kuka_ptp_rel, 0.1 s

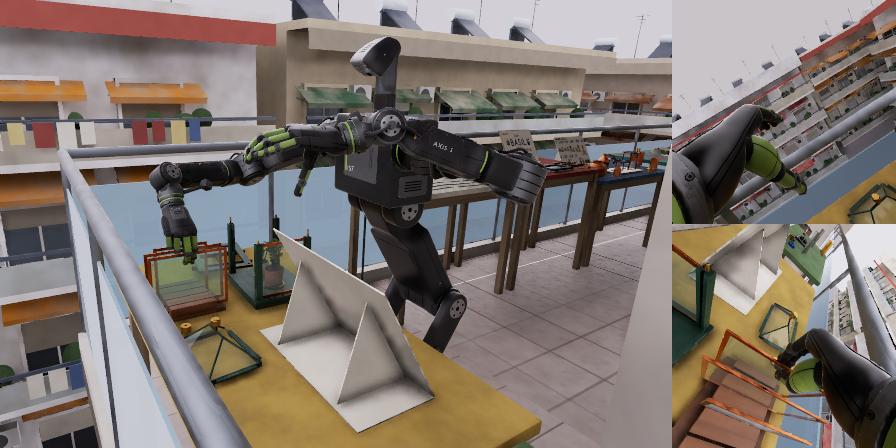R joints 70 9 -52 41 85 -80 -67, 602 -42 157, 0 0 -100, 0 100 0, 0, tips 15 42 123, 23 53 125, 7 53 124, -10 40 59, -21 40 54. L joints 75 83 -55 111 83 -35 21, 535 332 441, 54 -31 -78, -78 16 -60, 96, tips 15 12 123, 21 -106 124, 4 -106 125, -13 -107 122, -28 -104 102. Torso joints 458. Base. Camera 913 1116 609, -53 -80 -29, -84 54 3

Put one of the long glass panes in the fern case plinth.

R: PTP_REL {A1 2.15, A2 1.05, A3 -2.25, A4 1.43, A5 2.70, A6 -0.50, A7 1.86}
L: PTP_REL {A1 0.04, A2 0.02, A3 0.03, A4 0.02, A5 0.03, A6 -0.05, A7 0.00}
